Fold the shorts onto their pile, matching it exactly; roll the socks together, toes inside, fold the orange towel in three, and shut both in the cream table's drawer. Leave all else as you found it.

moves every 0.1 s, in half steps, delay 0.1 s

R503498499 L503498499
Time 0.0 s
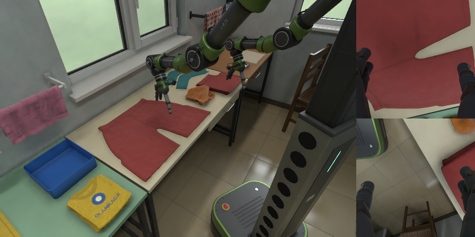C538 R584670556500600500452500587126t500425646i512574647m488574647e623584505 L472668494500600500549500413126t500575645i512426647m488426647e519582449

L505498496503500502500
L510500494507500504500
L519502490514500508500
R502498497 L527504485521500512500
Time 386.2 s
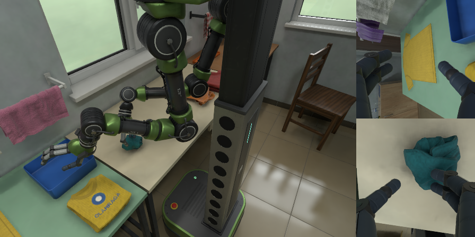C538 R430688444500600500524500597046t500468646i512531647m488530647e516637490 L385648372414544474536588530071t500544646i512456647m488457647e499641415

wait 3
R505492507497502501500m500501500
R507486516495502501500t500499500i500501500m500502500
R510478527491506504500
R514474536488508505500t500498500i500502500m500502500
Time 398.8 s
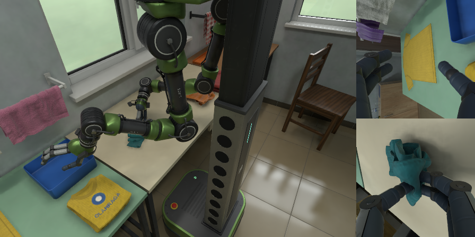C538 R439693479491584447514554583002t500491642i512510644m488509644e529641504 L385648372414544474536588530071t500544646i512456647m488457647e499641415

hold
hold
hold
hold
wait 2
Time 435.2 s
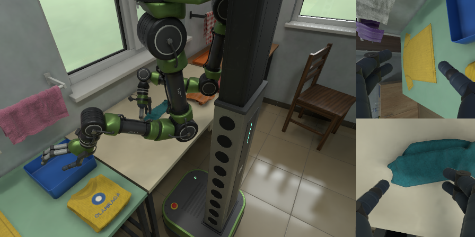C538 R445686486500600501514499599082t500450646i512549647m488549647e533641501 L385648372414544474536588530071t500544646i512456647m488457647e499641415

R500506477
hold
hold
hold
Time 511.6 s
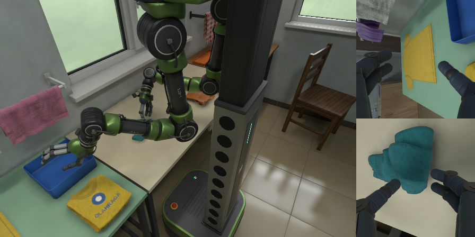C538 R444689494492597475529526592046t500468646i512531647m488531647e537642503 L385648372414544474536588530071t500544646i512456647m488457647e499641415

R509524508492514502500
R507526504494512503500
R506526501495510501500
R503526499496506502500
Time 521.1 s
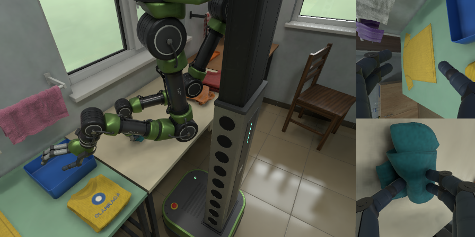C538 R436698470519579558524439576032t500475646i512524646m488524647e509633484 L385648372414544474536588530071t500544646i512456647m488457647e499641415

R500498496474500508500t500497500i500503500m500504500
R500498496476500509500t500497500i500503500
R500496496474500508500m500502500
R502494497474500508500i500502500m500502500
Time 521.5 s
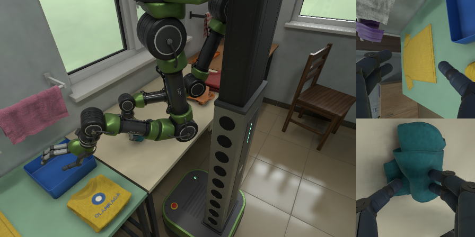C538 R436698468514589543527455585040t500471646i512528646m488528647e514636489 L385648372414544474536588530071t500544646i512456647m488457647e499641415

R502494497472500509500t500499500i500501500m500501500
R501492498472500509500
R501488498474500508500
R502484501477500508500
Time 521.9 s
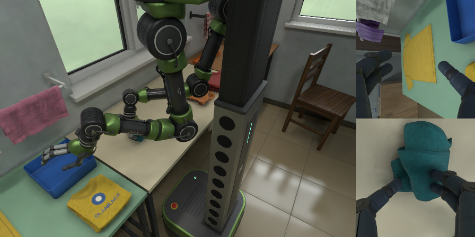C538 R435697467509595529529470591042t500470646i512529646m488529647e518638492 L385648372414544474536588530071t500544646i512456647m488457647e499641415

R503480502480500507500
R504478505481500505500
R502476504481500505500
R502476504481500505500
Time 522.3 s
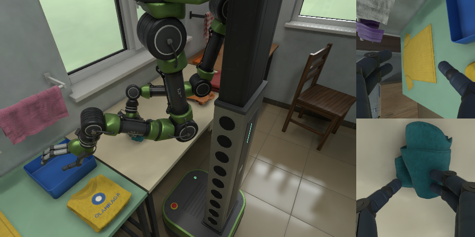C538 R435693467505599516530483594042t500470646i512529646m488529647e522639494 L385648372414544474536588530071t500544646i512456647m488457647e499641415

R503478502483500506500
R502480504485500505500
R502482504488500505500
R503488502489500503500
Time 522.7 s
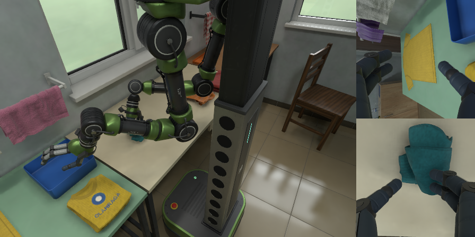C538 R435689468501600505530495595042t500470646i512529646m488529647e525640497 L385648372414544474536588530071t500544646i512456647m488457647e499641415

hold
hold
R502498501
hold
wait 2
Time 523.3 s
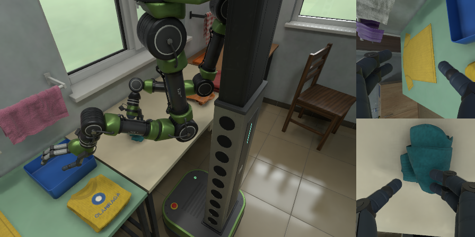C538 R435688468501600502531498595042t500470646i512529646m488529647e525640497 L385648372414544474536588530071t500544646i512456647m488457647e499641415

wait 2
R504494505496500502500
R506490513494502503500t500499500i500501500m500501500
R509486524488502505500
R512484532484502504500
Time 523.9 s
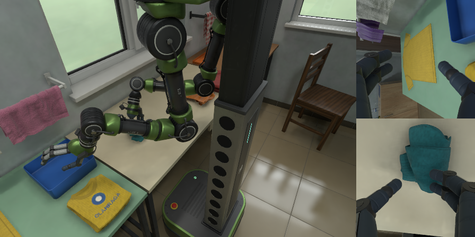C538 R436687470499600498531502595043t500469646i512529646m488529647e527640498 L385648372414544474536588530071t500544646i512456647m488457647e499641415

R515488538480502507500t500499500m500501500
R516494541479502509500t500499500i500501500m500501500
R516500541480504507500
R516504537481504505500
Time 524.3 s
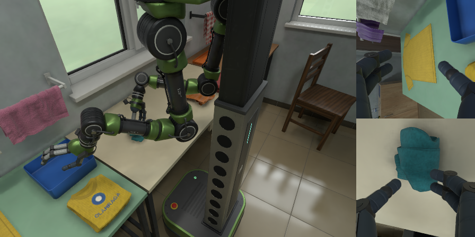C538 R438686475495599487532514594044t500469646i512530646m488530647e532641500 L385648372414544474536588530071t500544646i512456647m488457647e499641415

R513506530485502505500
R509508524490502506500
R506504513494500503500
R504502505497500501500
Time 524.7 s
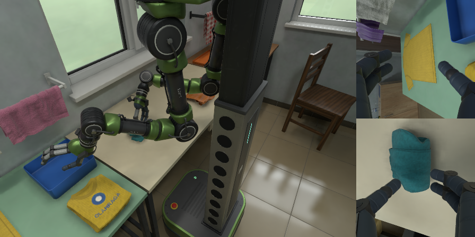C538 R440687481491597477533524591045t500468646i512530646m488530647e536642501 L385648372414544474536588530071t500544646i512456647m488457647e499641415

hold
hold
hold
B500497500
R502498501 B499490500
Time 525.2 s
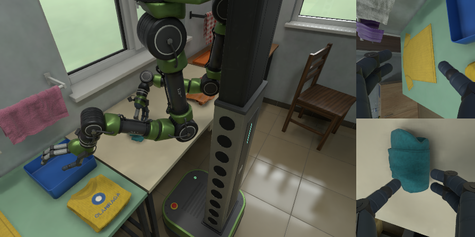C538 R440687481492597477533524591045t500468646i512530646m488530647e536642502 L385648372414544474536588530071t500544646i512456647m488457647e499641415

B497479500
B495467500
B494456500
B493448500
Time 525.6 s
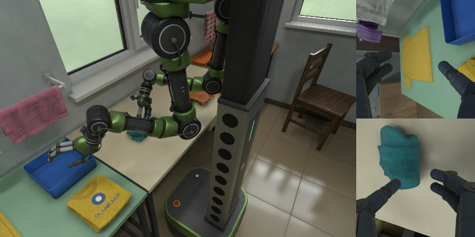C538 R445687487492597478533524591045t500468646i512530646m488530647e542642508 L390649378414544474536588530071t500544646i512456647m488457647e505641421

B493443500
B492439500
B492436501
B491436501
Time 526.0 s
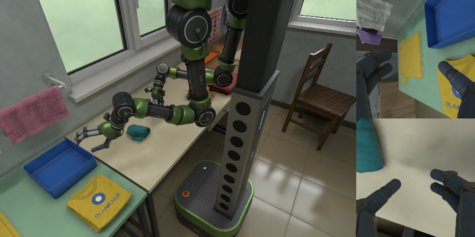C538 R462687506492597477533524591045t500468646i512530646m488530647e558642527 L407648398414544474536588529071t500544646i512456647m488457647e521641440

B491438500
B492441500
B493447500
B494455500
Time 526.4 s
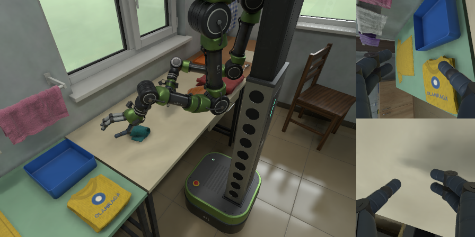C538 R482687530492597477533524591045t500468646i512530646m488530647e580642552 L428647421414544474536589530071t500544646i512456647m488457647e543641465

B495464500
B497474500
B498485500
hold
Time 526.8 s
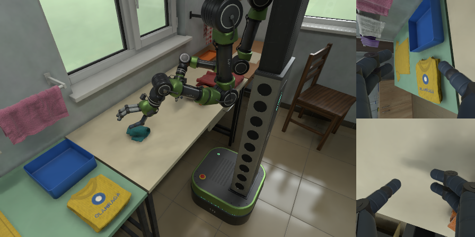C538 R491687540491597477533525591045t500468646i512530646m488530647e587642560 L437647431414544473536589529071t500544646i512456647m488457647e550641474

hold
hold
hold
hold
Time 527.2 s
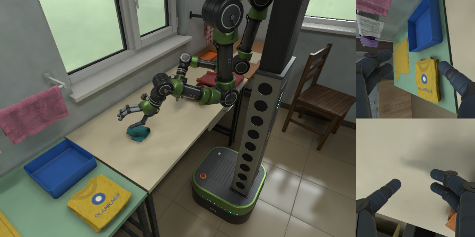C538 R492687540492597477533524591045t500468646i512530646m488530647e588642561 L437648431414544474536588530071t500544646i512456647m488457647e551641474

hold
hold
hold
hold
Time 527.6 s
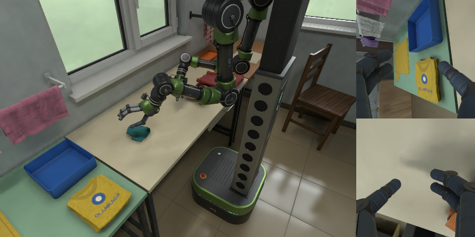C538 R492687541492597477533524591045t500468646i512530646m488530647e588642561 L438648432414544474536588530071t500544646i512456647m488457647e551641475

R501496498 L501496498
R503488499e500490500 L503488499e500490500
R502474501e500476500 L504474500e500476500
R502460501e500460500 L504458500e500460500
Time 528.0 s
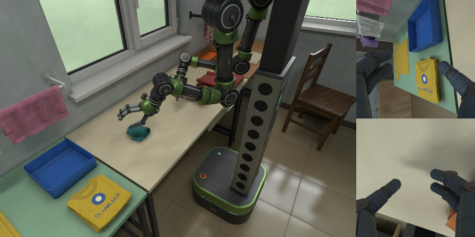C538 R492686541492597477533524591045t500468646i512530646m488530647e588641561 L437647432414544474536588530071t500544646i512456647m488457647e551641474

R502446501e500452500 L502446501e498452499
R503438499e500448500 L502438501e495450497
R503442499e500450500 L502442501e497450498
R503448499e500450500 L503446499e498452499
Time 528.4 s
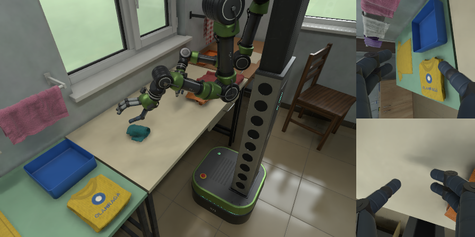C538 R492677541492597477533524591045t500468646i512530646m488530647e588634561 L437638432414544474536588530071t500544646i512456647m488457647e551633474

R502452501e500452500 L503450499e500452500
R502452501e500452500 L503450499e500452500
R503452499e500452500 L503450499e502452501
R503450499e500452500 L503450499e500450500
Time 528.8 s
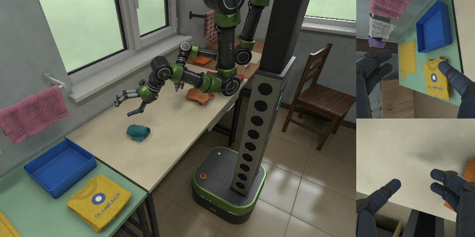C538 R492667541492597477533524591045t500468646i512530646m488530647e588623561 L437628432414544474536588530071t500544646i512456647m488457647e550622474

R503450499e500450500 L503450499e500450500
R502448501e500450500 L503448499e500450500
R502450501e500450500 L502450501e502450501
R502456501e500450500 L503456502e503450502
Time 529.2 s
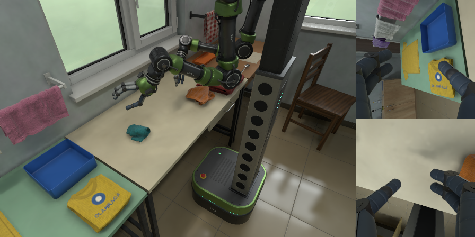C538 R492659541492597477533524591045t500468646i512530646m488530647e588616561 L437620432414544474536588530071t500544646i512456647m488457647e550615474

R503470499e500458500 L503470502e507456504
hold
hold
L503498499
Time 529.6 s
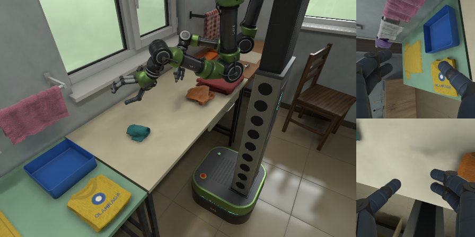C538 R492653541492597477533524591045t500468646i512530646m488530647e588608561 L438614432414544474536588530071t500544646i512456647m488457647e551607475

hold
hold
R507498508503498502500t500499500m500501500 L497506512501502498500i500501500
R512500516507498504500 L491518527503506495500i500500499
R516502528510496506500 L482532547506512490500t500496500i500503500m500503500
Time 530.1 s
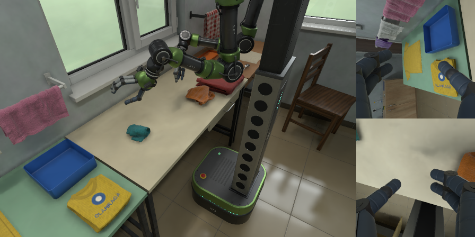C538 R492653541492597478532524592045t500468646i512530646m488530647e588608561 L437615432414544474536588530070t500544646i512457647m488457647e551607474

R519504536513494510500i500501500 L479542561508514486500t500498500
R521504544515492511500 L475554576512518484500t500495499i500504500m500504500
R523506548519490511500 L477558584513520482500t500499500i500502500m500502500
R527508550521490512500 L482560587514522480500t500496500i500503500m500503500
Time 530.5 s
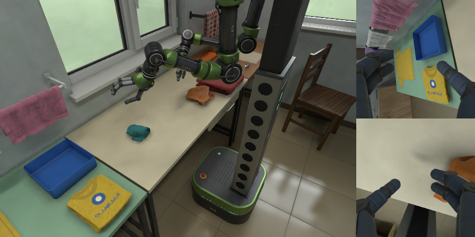C538 R495654547487598484528519594046t500468646i512531646m488531647e592608561 L433622443416552483546584530065t500541646i512459647m488459647e549608472

R525508549521492512500i500501500m500501500 L490558586512522479500t500499500i500501500m500501500
R524508546519492511500 L498558584512520479500
R521508547519492511500 L507556580512520479500t500499500
R522510545519490511500 L520554574515518478500t500500501i500501500m500501500
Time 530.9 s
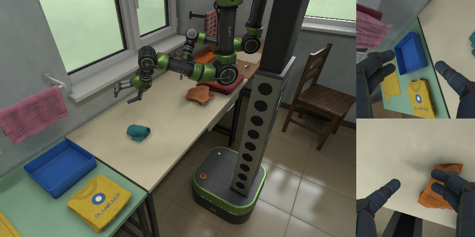C538 R499656557480598497521507598047t500468646i512532646m488532647e599609560 L430635461423564499561573529061t500539645i512461647m488461647e545608469

R521510544519490511500t500499500 L529552570515516478500t500499500
R519512543515488506500 L540550567514508476500t500496500i500503500m500503500
R516510544512486503500 L548548569514502471500t500499500
R516512544512486500500 L554546570513498469500t500496500i500503500m500503500
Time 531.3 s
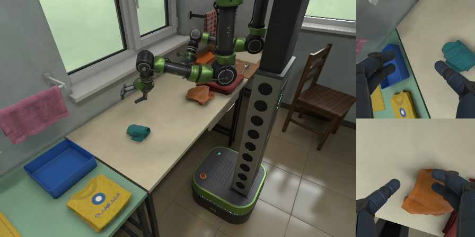C538 R502658565474597505515499599048t500467646i512532646m488532647e603609559 L435644472432573510572563529059t500538646i512462647m488462647e545608469

R515514543510486499500 L556546571513496469500t500499500i500501500m500501500
R514514540511486497500 L560546572513494469500t500500499i500501500m500501500
R513514542511486497500t500499500i500501500m500501500 L564546574514494467500t500499500
R514514540510486499500 L568544574514494467500t500501500i500501500m500501500
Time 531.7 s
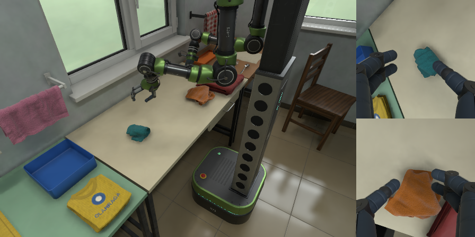C538 R504661574474596510505491600048t500467646i512532646m488532647e601609559 L446654487449585516583543537055t500536645i512464647m488464647e546608467

R512514539510486499500 L568542574515494470500t500500501
R511516536510486499500 L569540572515494470500t500496500i500503500m500503500
R511516536511486497500 L569538572515494470500t500498500
R511516534511486497500 L569538569514494467500t500496499i500503500m500503500
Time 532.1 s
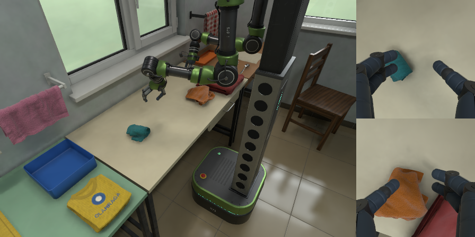C538 R506664581474596513496485599049t500466646i512532646m488532647e600609559 L459663501466592522587522543052t500534646i512466647m488466647e548608466

R510514531510486499500 L571536566513494469500t500499500i500501500m500501500
R508514530508488498500 L571534561512490470500t500501500m500501500
R507512527505488499500 L573534558510484471500t500501500i500501500
R507514527504488498500 L577532555507480472500
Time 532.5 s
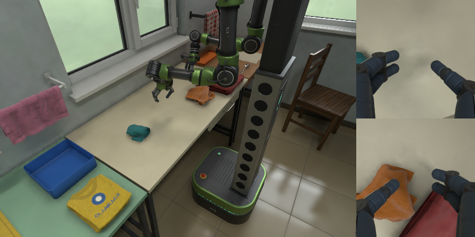C538 R508666586474595516488480597049t500466646i512532646m488532647e599609560 L470669512481594527588504548049t500533645i512467647m488467647e548608465

R508514526504488498500 L581532551507480472500t500499500
R506514526504488498500 L586530547507480472500m500501500
R507514525504488498500 L589530542507478472500
R505514524504488498500 L594528538506478473500i500501500m500501500
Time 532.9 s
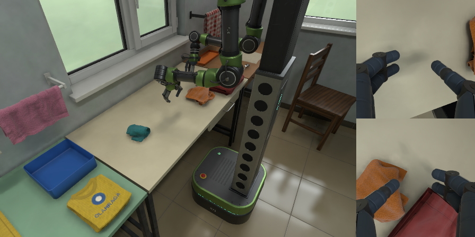C538 R509669591474595516480478596049t500466646i512532646m488532647e597609561 L485675522495596529580487558048t500533645i512468647m488467647e552607462

R506514522504488498500 L598528533506478473500
R506514522502488497500 L601526533507478472500t500496499i500503499m500503499
R505514519502488497500 L601526528507478472500t500499500i500501500m500501500
R503514518502490497500 L597524524506480473500t500496499i500503499m500503499
